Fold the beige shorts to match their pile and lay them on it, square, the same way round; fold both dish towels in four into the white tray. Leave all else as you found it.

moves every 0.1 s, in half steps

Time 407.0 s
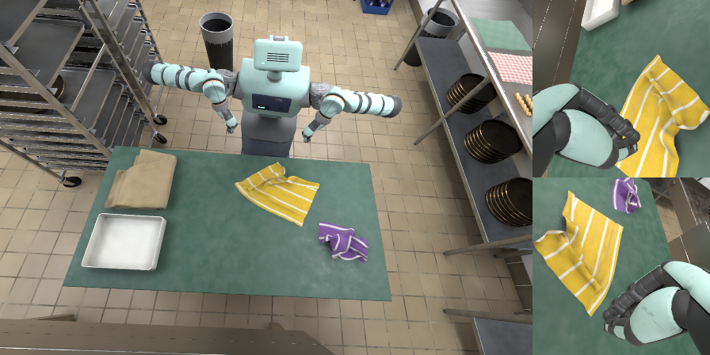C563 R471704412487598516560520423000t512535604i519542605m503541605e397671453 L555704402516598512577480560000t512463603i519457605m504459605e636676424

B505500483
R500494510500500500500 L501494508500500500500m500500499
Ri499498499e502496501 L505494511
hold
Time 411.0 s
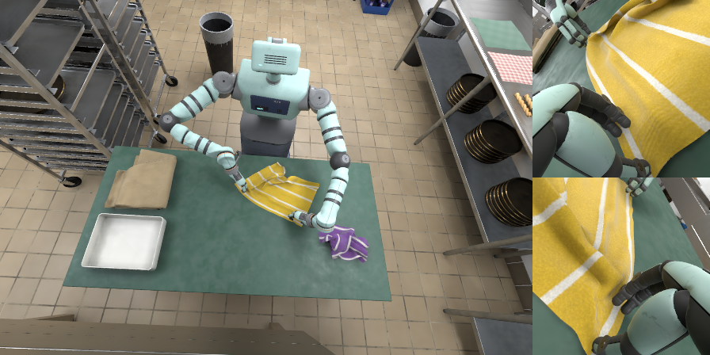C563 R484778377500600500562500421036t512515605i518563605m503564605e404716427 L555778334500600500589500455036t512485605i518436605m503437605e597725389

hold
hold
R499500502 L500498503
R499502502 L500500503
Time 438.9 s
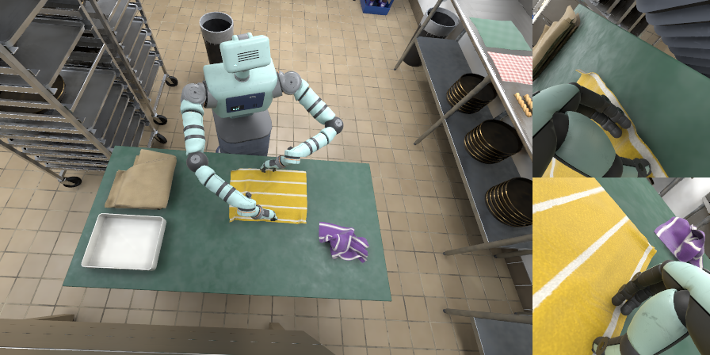C563 R518779337501600500600499495034t512515604i518563605m503562605e438723381 L520779402500600500600500496034t513485605i518438605m503438605e599733445

R505502503500500500500t500504500i500495500m500496500 L494500501499502502500t500495500i500505500m500505500
R506502502t500504500i500495500m500496500 L492500501t500495500i500505500m500505500
R506502502500500497500i500495500m500496500 L492502501i500505500m500505500
R503504502t500504500i500495500m500496500 L493502503500500503500t500495500i500505500m500505500
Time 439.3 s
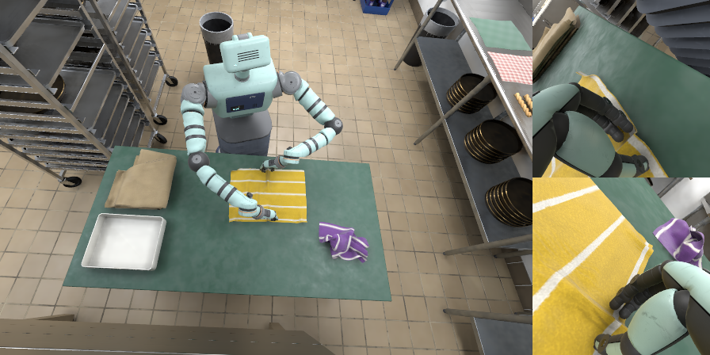C563 R519779337502600500600498495027t512518604i518557605m503557605e440724381 L519779402499600500600501495025t513481605i518443605m503444605e598733444

R503504502500500497500i500495500m500496500 L493500503t500495500i500505500m500505500
R506502502t501504500i500495500m500496500 L493502500501500506500t500495500i500506500m500505500
R506504502501500496500t501504500i500495500m500496500 L493502500t500494500i500506500m500505500
R506504502500498493500t501504500i500495500m500496500 L494502501501500506500i500506500m500505500
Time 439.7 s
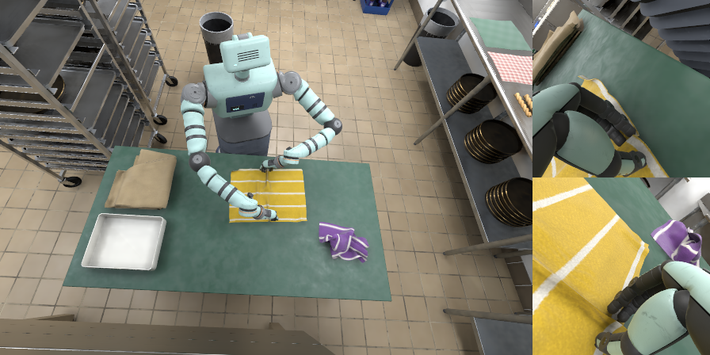C563 R520779336504600500600496495020t512520604i518551605m503552605e441724382 L517779402496600500600504495014t512477605i518450606m503450605e598734444

R503504502499498494500t501505500i500495500m500496500 L494502501501500506500t500494500i500506500m500505500
R503504502499500494500i500495500m500496500 L494502501499500504500t500494500i500506500m500505500
R503504502t500504500i500495500m500496500 Lt500494500i500506500m500506500
Rt500504500i500494500m500496500 L497502500500500503500t500494500i500506499m500506500
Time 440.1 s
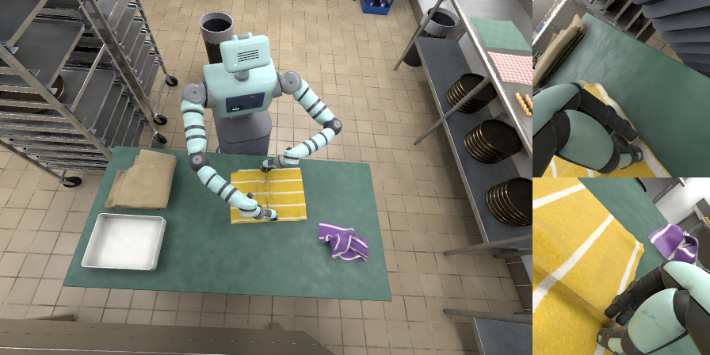C563 R521779336506600499600494495011t512523604i518546606m504548605e440725382 L516779402494600500600506495003t512471605i518456606m503456606e598735445

Rt500504500i500494499m500496500 Lt500494499i500506498m500506499
Rt500504500i500494498m500495500 L499502502t501497499i500504498
R499502502t500504500i500495498m500495500 Lt501489497i499507498
Rt500504500m500495500 Lt502482494i498511496m501506497
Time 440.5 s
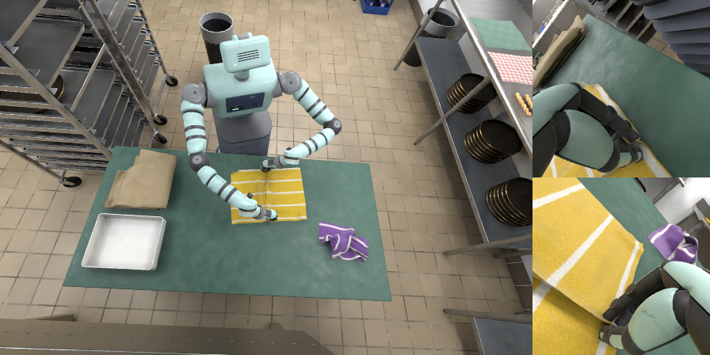C563 R521779336506600499600494495003t512526604i518541605m503543605e440725382 L516779402493600500600507495001t512471605i518458605m503458606e598735445

Rt500505500m500495500 Lt503477491i498514494m501507496
R500504503t500501500m500496500
Rt501505499i499499500m500499499 Lt502478491i499514494m500508496
Rt502513497i498494498m500496498 Lt503478491
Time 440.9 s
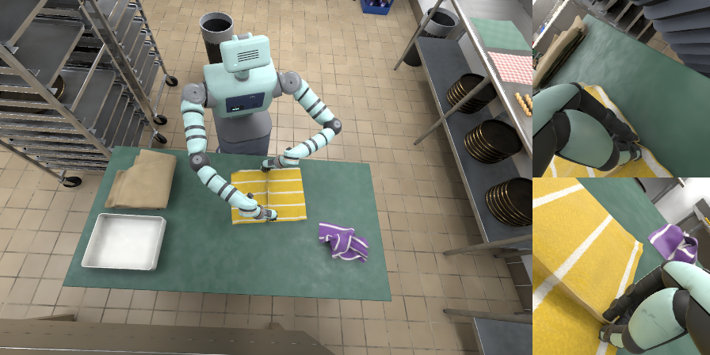C563 R521779336507600499600493495001t512527605i518541605m503540605e440725382 L516779402493600500600507495000t512469605i516458605m503458606e598735445

Rt502520493i498490495m501495496
Rt503521492i498488494m501494496
Rt503521492i499487494m501493497 Lt503477491i499514493
hold
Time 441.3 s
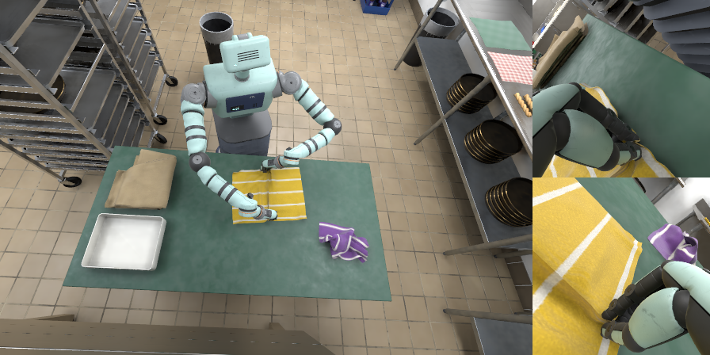C563 R522779336507600499600493495000t512530604i519540605m505540605e440725382 L516779402493600500600507495000t512469605i518458605m502460605e598735445

R498502503 Lm502506497
hold
hold
hold
R495498504 L500496503
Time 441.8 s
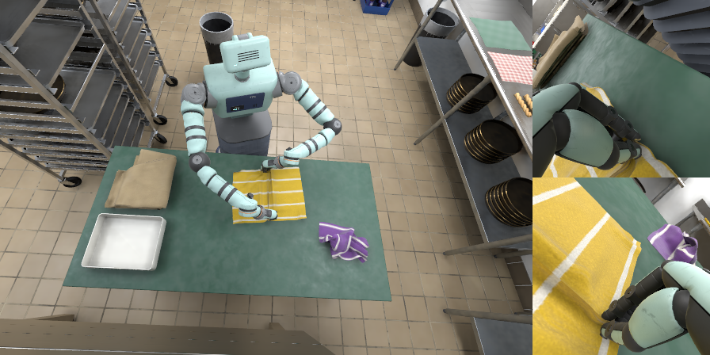C563 R522779336507600499600493495000t512529604i519540605m505539606e440725382 L516779402493600500600507495000t513468605i519458605m503460605e598735445

R493492503 L502490501501498498500
R492484504500500503500m499492496 L503482500500498497500t502479491
R492478504 L504478501500500497500
R492476504500500503500t502520492 L505478503500500497500
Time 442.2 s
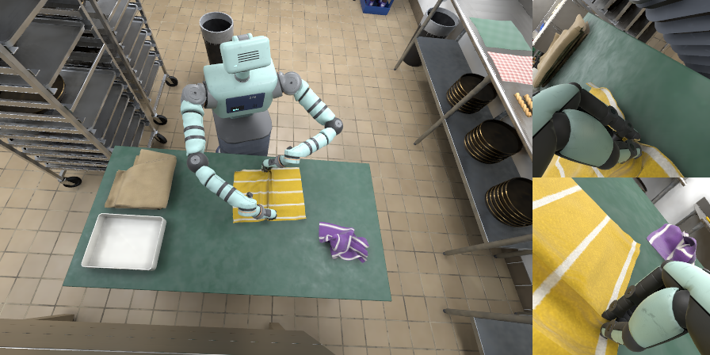C563 R520777336505600500600495495000t513530604i519540605m504539606e438723381 L517776402494600500600506495000t513468605i519458605m503460605e599733445

R492476504 L505478503501500496500
R492480504t502521492 L504482501
R493484503502500501500 L503486500
R496490502 L500490500
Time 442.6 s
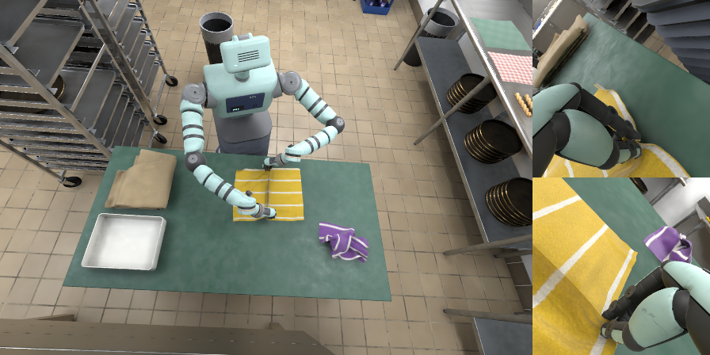C563 R519773337504600500600496495000t513530604i519540605m504539606e437721380 L519773402496600500600504495000t513468605i519458605m503460605e600730444

Ri497487494
hold
hold
hold
R498484503499500502500 L500486503500500497500
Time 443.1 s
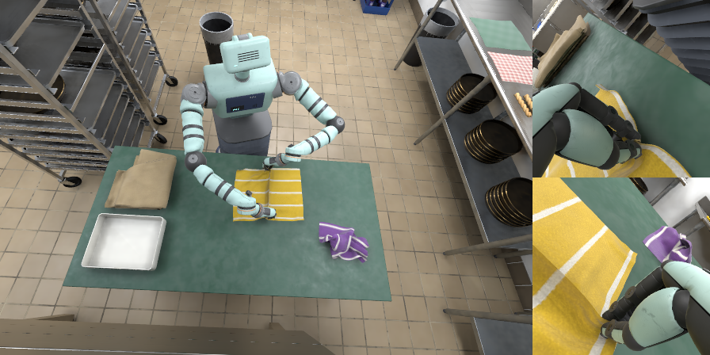C563 R519773337504600500600496495000t512530604i518540605m504539606e437721380 L519772402496600500600504495000t513468605i519458605m503460605e600730444

R498472503499498502500 L503474502
R498466503499498502500 L503468502
R498466503 L503466502500498497500
R499464502500500503500 L503466502
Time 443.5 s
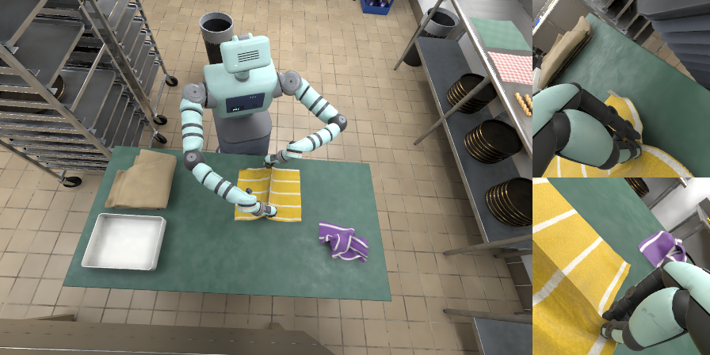C563 R519766337502600500600498496000t512530604i518540605m504539606e436717380 L520765402499600500600501496000t513468605i519458605m503460605e601725443

R499462502500498503500 L503466502
R498462503 L503464502501500498500
R498460503499500502500 L502462501501500496500
R498460503499500502500 L499460502500498497500
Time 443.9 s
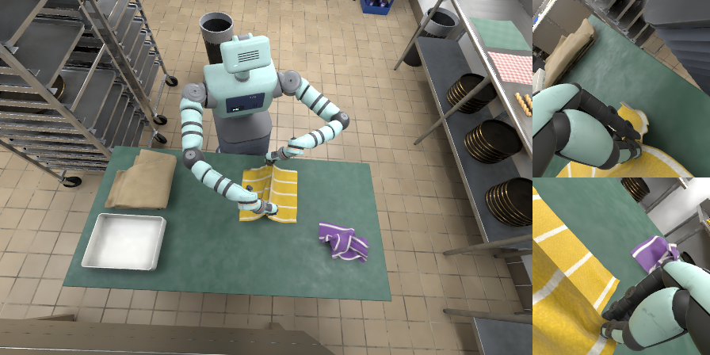C563 R519758337501600500600499497000t512530604i518540605m504539606e436713379 L521758402500600500600500497000t513468605i519458605m503460605e601720442

R498460503 L500460503
R499458502 L500460503
R499456502e508474499 L500456503
R499454502 L500456503
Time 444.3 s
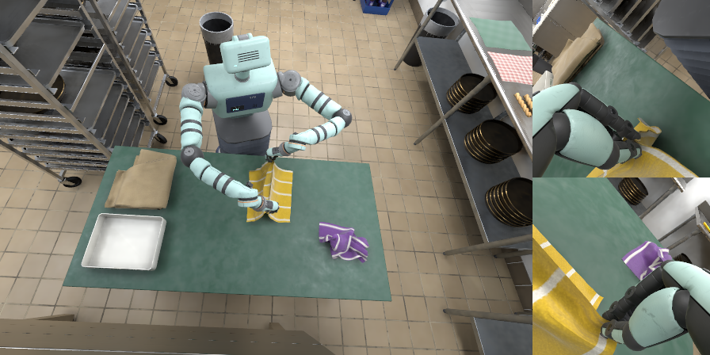C563 R519750337500600499600500497000t512530604i518540605m504539606e436707379 L521750402500600500600500497000t513468605i519458605m503460605e602714442

R498454503 L499456502
R498456503 L499456502
R498456503 L499456502
R493454503 L493454503
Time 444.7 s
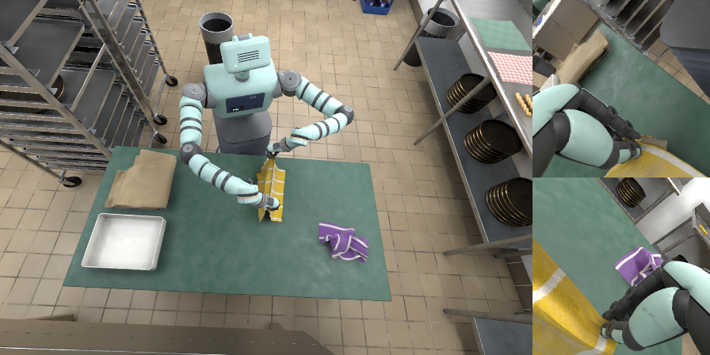C563 R519740337500600499600500497000t512530604i518540605m504539606e437702379 L521740402500600500600500497000t513468605i519458605m503460605e602708441

R486454502 L486454502
R473458503 L474458501
R465464504 L466466503
R460480504501500498500 L460480504500500497500
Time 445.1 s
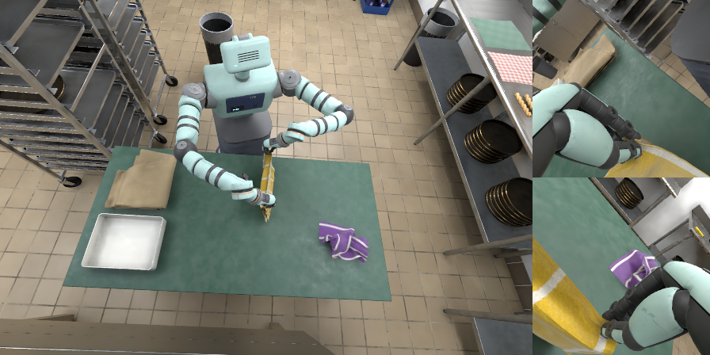C563 R513732337501600499600499497000t512530604i518540605m504539606e432698379 L515732402501600500600499497000t513468605i519458605m503460605e599703437

R458496504501500496500 L458496504499500494500
R453508504500500493500 L453508504499500492500
R450514504500500490500e444516502 L452514502500500490500
R452516502500500490500 L453516504500500493500
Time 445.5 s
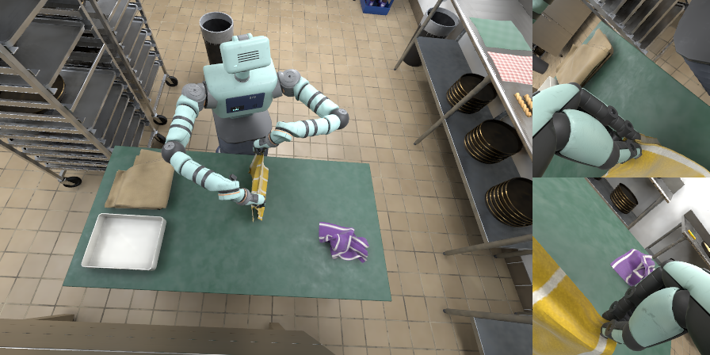C563 R503734337507600499600493496000t512530604i518540605m504539606e420700379 L506734402507600500600493497000t513468605i519458605m503460605e592701430

R453516504500500493500 L455516505500500493500
R457518506500498493500 L457518506499500492500
R458522504500498490500 L458520504499500492500
R460522504500500490500 L459522503499500492500
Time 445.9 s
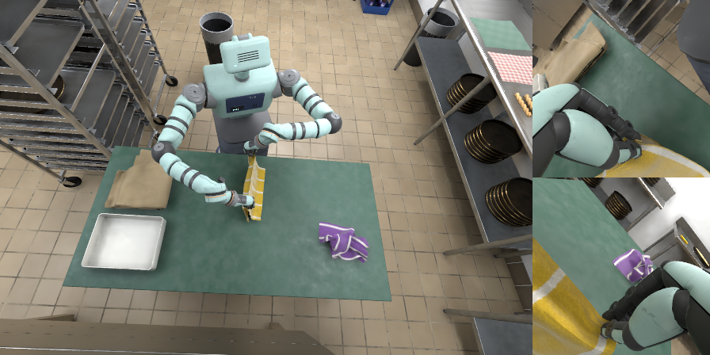C563 R494739338514599499599486497000t512530605i518540605m504539606e409705381 L496739403514599500599486497000t513468605i519458605m503460605e583700423

R460524504500500493500 L460524504499500492500
R462524505500500493500 L462524505499500492500
R463526503500500493500 L465524504499500494500
R465526504500500493500 L465526504499500494500
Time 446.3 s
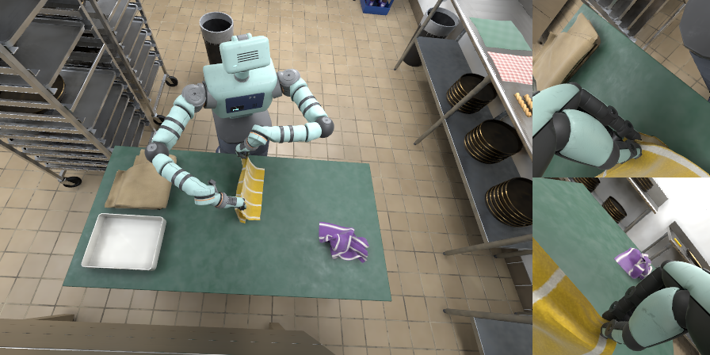C563 R486744338519598499598481497000t512530605i518540605m504539606e400711384 L489744403519598500598481497000t513468605i519458605m503460605e574701417

R468528504499500494500 L468528504499500494500
R468528504499500494500 L468528504499500494500
R468530504501500496500 L469530505499500494500
R470528504501500496500 L470528504499500494500
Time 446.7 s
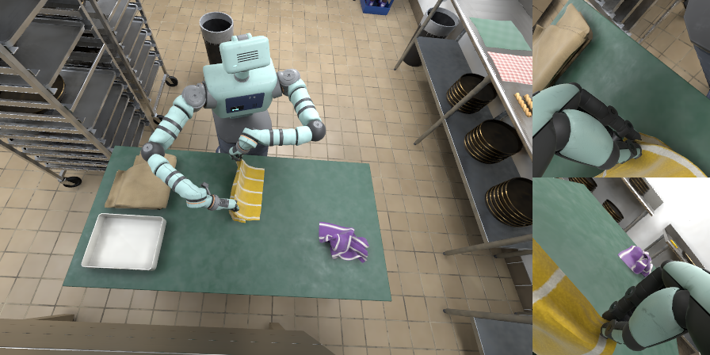C563 R479751338523597499597477497000t512530605i518540605m504539606e394716387 L481752403524597500597476497000t513468605i519458605m503460605e565703414

R472528505499500494500 L470528504499500494500
R472528505499500494500 L472528505498500496500
R473528503501500496500 L472528505498500496500
R473526503501500496500 L473526503498500496500
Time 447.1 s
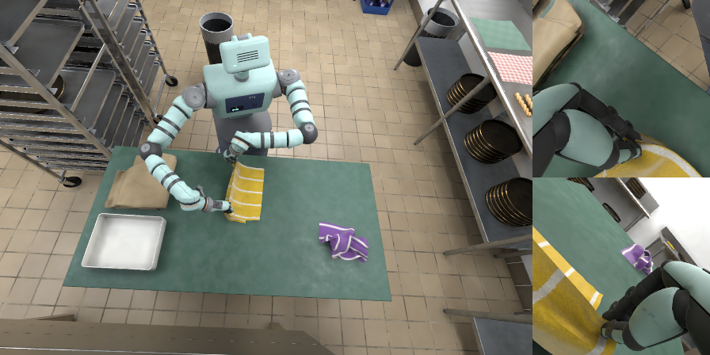C563 R473758338527596499596473497000t512530605i518539605m504539606e389721391 L475758404528596499596472497000t513468605i519458605m503460605e557706412

R473526503499500494500 L475526504501500496500
R473526503e489514512 L475526504500500497500
R475526504500500497500 L475526504500500497500
R477524505 L476524503500500497500
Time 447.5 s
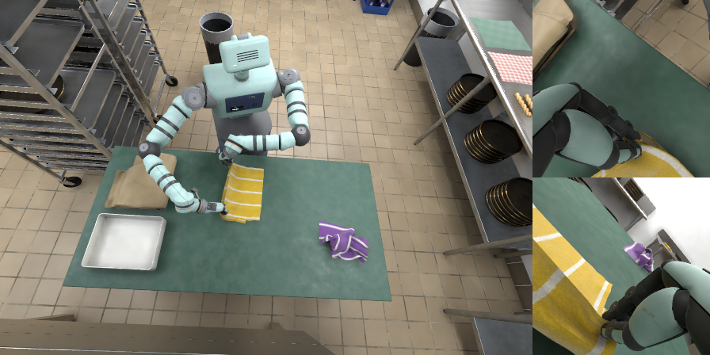C563 R467765338530595498595470497000t512530605i518539605m504539606e385724394 L469765404531595500595469497000t513468605i519458605m503460605e549709411

R476524503500500497500 L476524503
R476522503 L478522504498500499500
R479522505500498497500 L479522505
R480520503 L479520505500500497500
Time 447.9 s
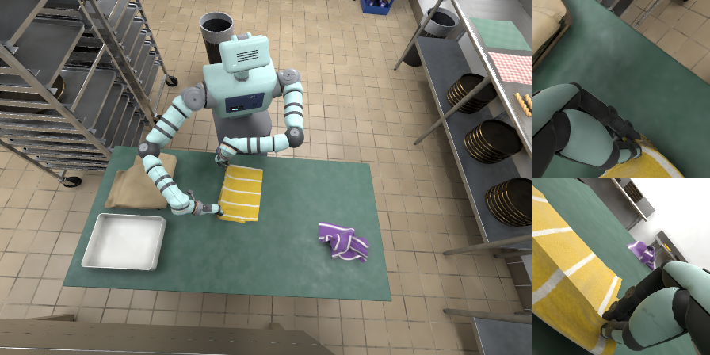C563 R461771339533594499594467497000t512530605i518539605m504538606e383728397 L463771404533594500594467497000t513468605i519458605m503460605e543712410

R480520503500500497500 L480520503
R480520503 L480520503498500499500
R483516503 L483518503498500499500
R490508503500500500500 L490508503
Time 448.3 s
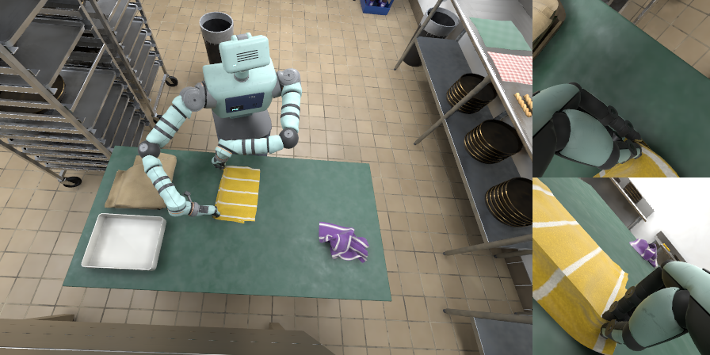C563 R457776339534594498594466497000t512530605i518539605m504538606e382731399 L459776404534594499594466497000t513468605i519458605m503460605e537715411

hold
hold
hold
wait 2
R503496502 L503498502
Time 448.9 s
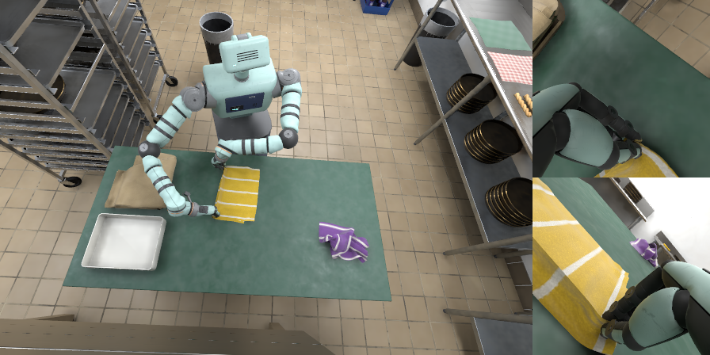C563 R456776339534594499594466497000t512530605i518539605m504538606e382731399 L459776404534594499594466497000t513468605i519458605m503460605e537715411

hold
hold
hold
R510486503 L510486503
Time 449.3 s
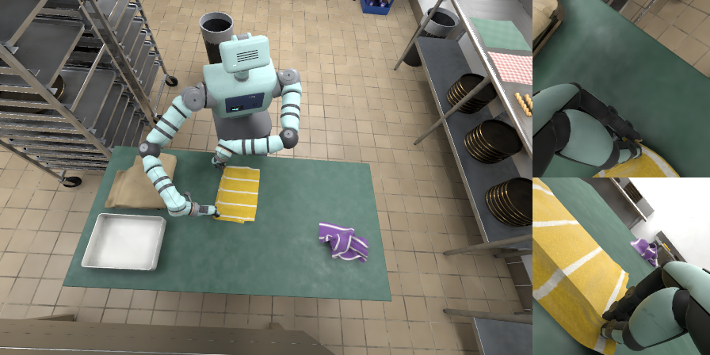C563 R457776339534594499594466497000t512530605i518539605m504538606e382731399 L459776404534594499594466497000t513468605i519458605m503460605e537715411

R522474501 L522474501
R529468501 L529468501
R530466502 L530466502
R533462502 L533462502
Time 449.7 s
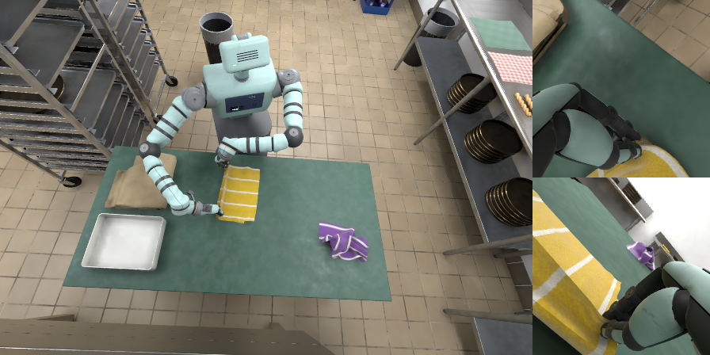C563 R462770339534594499594466497000t512530605i518539605m504538606e384729396 L464770404534594499594466497000t513468605i519458605m503460605e543711410

R536458501501500498500e516482482 L536460501
R539456501 L539458501
R542454500 L543454501
R546452501 L546452501
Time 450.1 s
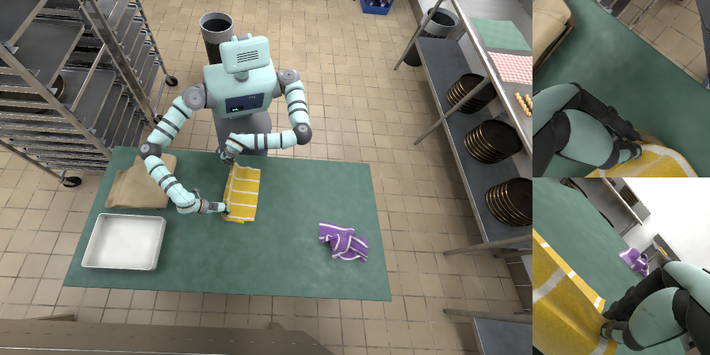C563 R469763338534594499594466497000t512530605i518539605m504538606e387724393 L472763404534594499594466497000t513468605i519458605m503460605e552705411

R548448502 L546450501
R550446502 L548448502
R550446502 L550444502
R552444500 L552444500
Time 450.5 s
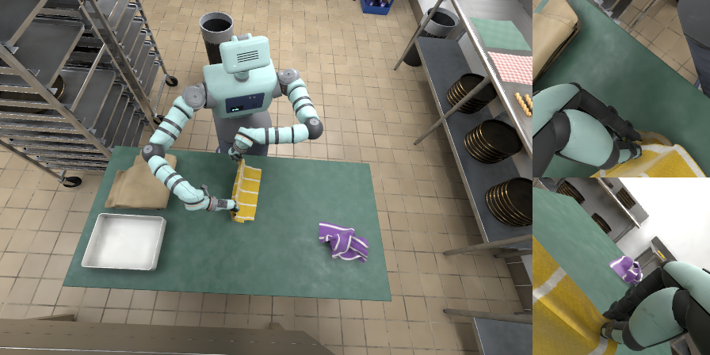C563 R481751338534594499594466497000t512530605i518539605m504538606e393720388 L483750403534594499594466497000t513468605i519458605m503460605e562697413

R552444500 L552446500
R553446501e540470479 L553448501
R555448502 L555448502
R556450501498502499500 L556452501
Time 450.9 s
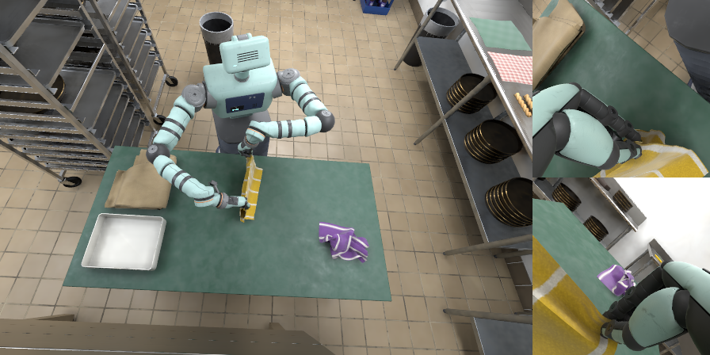C563 R493739337534594499594466497000t512530605i518539605m504538606e401713384 L495739403534594499594466497000t513468605i519458605m503460605e573690418

R559454500 L557456499
R559456500 L559458500
R559460500 L559460500
R558470502 L559470500
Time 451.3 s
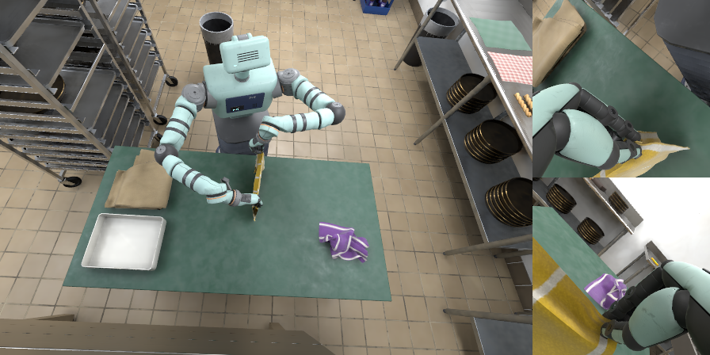C563 R506730337534594499594466497000t512530605i518539605m504538606e412708380 L508730402534594499594466497000t513468605i519458605m503460605e583686425

R555480502 L556482501500500497500
R553486501500500497500 L553488501
R550492502 L552492500501500496500
R546494501498500496500 L547496499501500496500
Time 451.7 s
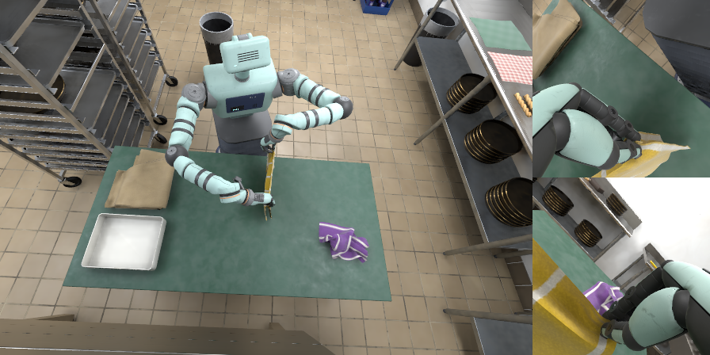C563 R518728337535594499594465497000t512530605i518539605m504538606e423707379 L520728402535594499594465497000t513468605i519458605m503460605e591685432

R542496500498500496500 L543496501501500496500
R539496501 L538496502
R533496502500502497500 L532496500500500497500
R519496501 L519496501
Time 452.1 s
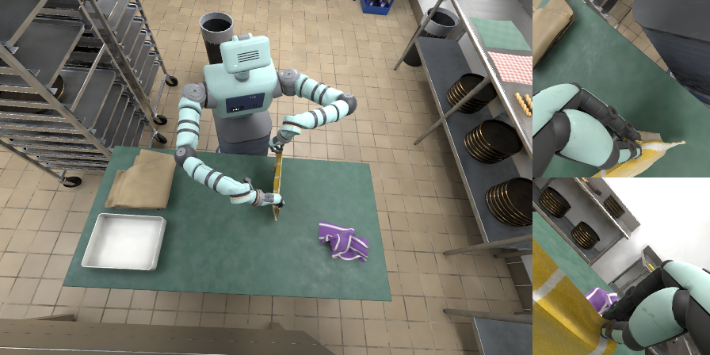C563 R527728336537593499593463497000t512530605i518539605m504538606e431708378 L529727402537593499593463497000t513468605i519458605m503460605e595685437

hold
hold
hold
hold
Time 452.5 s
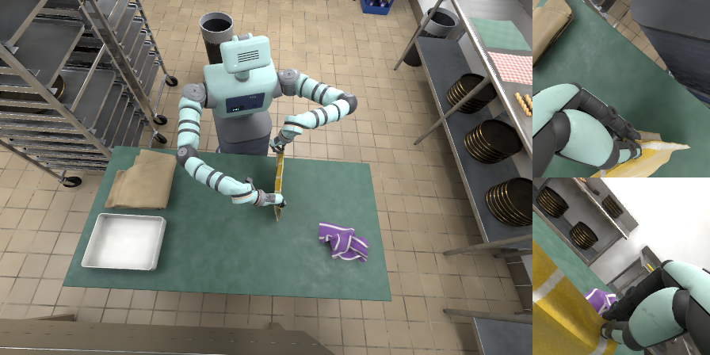C563 R528728336538593498593462496000t512530605i518539605m504538606e432708378 L530727402537593499593463497000t513468605i519458605m503460605e596685437

hold
R498496503 L498498503
R495496504e503496500
Re503496500
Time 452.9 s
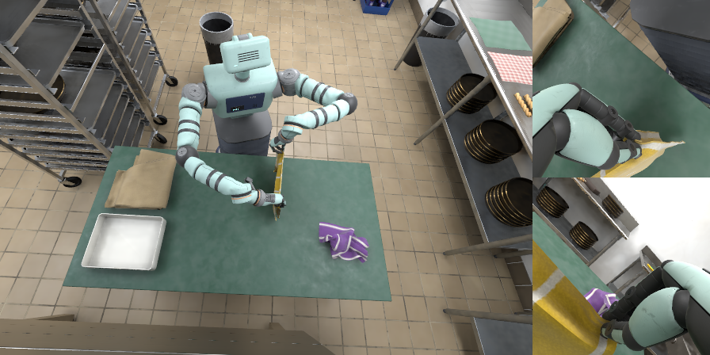C563 R528728336537593498593462496000t512530605i518539605m504538606e431707378 L530727402537593499593463497000t513468605i519458605m503460605e596685437

hold
R500498503
hold
hold
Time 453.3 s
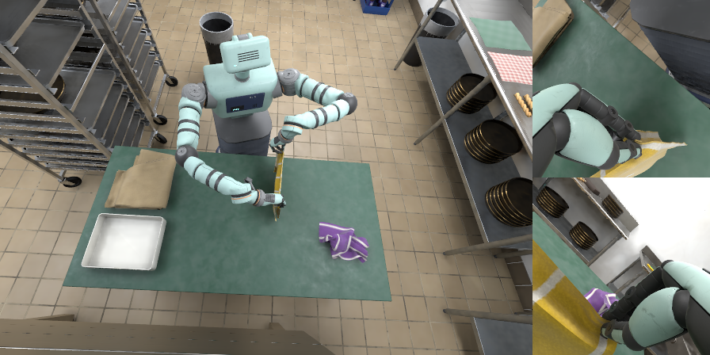C563 R528728336538593498593462496000t512530605i518539605m504538606e431707378 L530728402537593499593463497000t513468605i519458605m503460605e596685437

hold
hold
hold
hold
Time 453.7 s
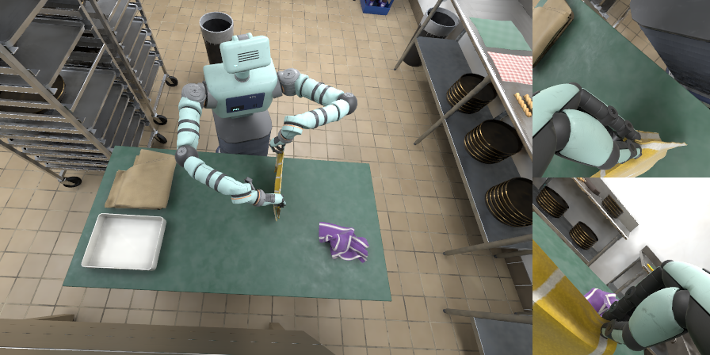C563 R528728336538593498593462496000t512530605i518539605m504538606e431707378 L530727402537593499593463497000t513468605i519458605m503460605e596685437

hold
hold
hold
hold
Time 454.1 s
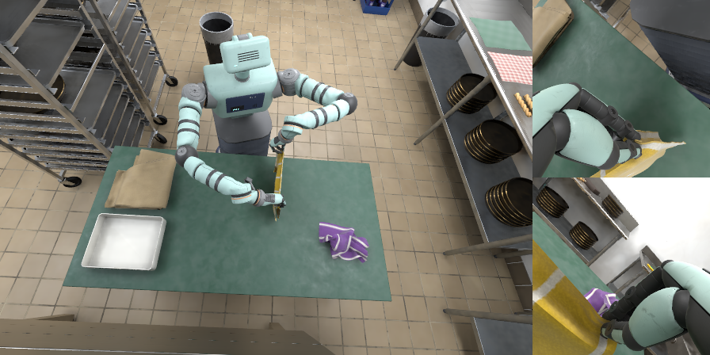C563 R528728336538593498593462496000t512530605i518539605m504538606e431707378 L530728402537593499593463497000t513468605i519458605m503460605e596685437

hold
hold
hold
hold
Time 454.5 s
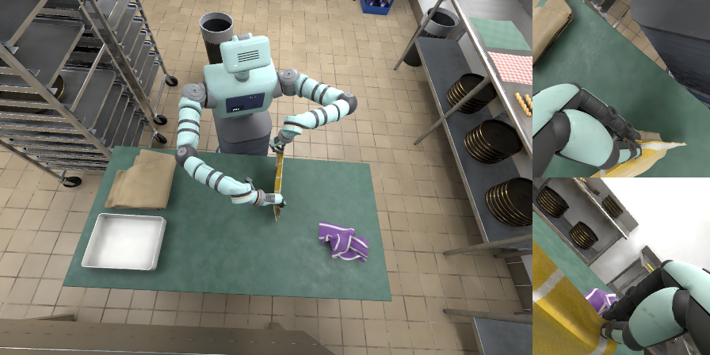C563 R528728336538593498593462496000t512530605i518539605m504538606e431707378 L530728402537593499593463497000t513468605i519458605m503460605e596685437

hold
hold
hold
hold
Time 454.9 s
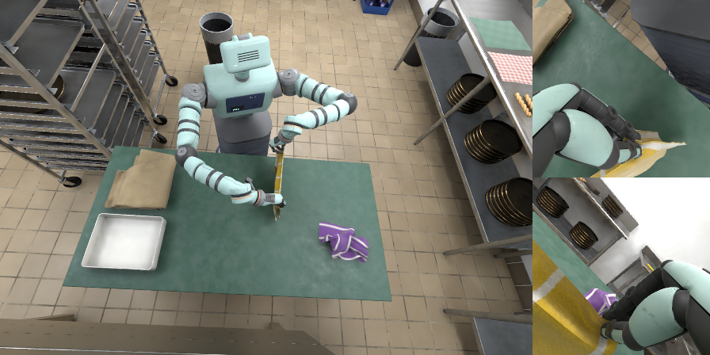C563 R528728336538593498593462496000t512530605i518539605m504538606e431707378 L530728402537593499593463497000t513468605i519458605m503460605e596685437

hold
R488496504500498503500 L488496504499500502500
R475496507 L477496505499500504500
R467494508501500506500 L467496506500500507500
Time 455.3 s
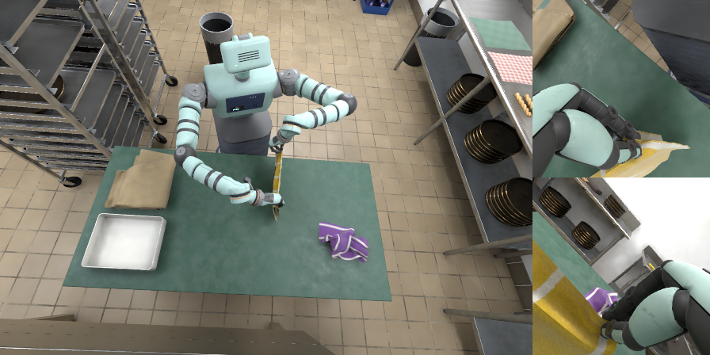C563 R525728337536593499593464497000t512530605i518539605m504538606e429707378 L527727402536593499593464497000t513468605i519458605m503460605e595685436

R458494507500500510500 L460494508500500507500
R453494508500500510500 L453494508500500510500
R449494510500500510500 L447494509501500513500
R441494510501500513500 L441494510501500513500
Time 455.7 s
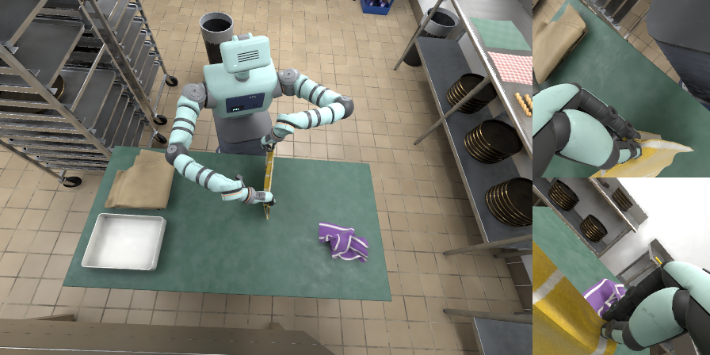C563 R515727338530596499595470497000t512530605i518539605m504538606e421704379 L517727403529596499596471497000t513468605i519458605m503460605e591686432

R436494511501498516500 L437496509501500513500
R431494510501498516500e460478508 L431496507500498514500
R427496509501500516500 L427496509500498517500
R425496508502500518500 L426496511500500520500
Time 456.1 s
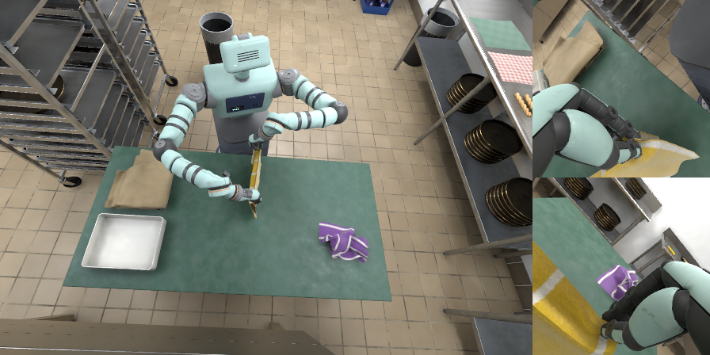C563 R500727339519598499598481497000t512530605i518539605m504539606e410700381 L502727405519598500598481497000t513468605i519458605m503460605e584688426

R425496508502498521500 L424496510499500522500
R425496508501498526500 L425498508500500524500
R425498508500500527500 L427498507500500527500
R427498507501500526500 L428498505500500527500
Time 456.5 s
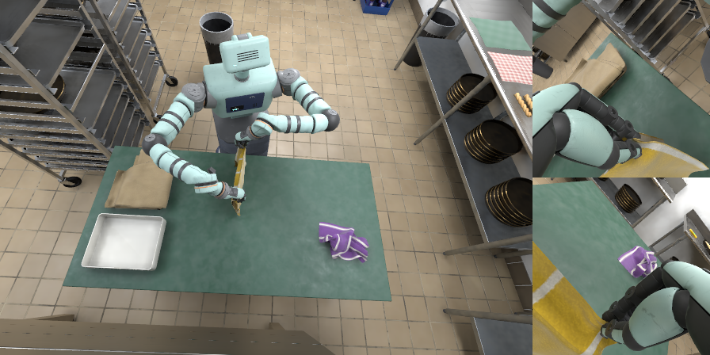C563 R482727341501600500600499497000t512530605i518540605m504539606e402695384 L484726406501600500600499497000t513468605i519458605m503460605e576694420

R429498506503500527500 L429500506500500527500
R432498506501500526500 L432502506500500524500
R436500504500500524500 L438502505500500524500
R440498504501500523500 L443500504501500523500
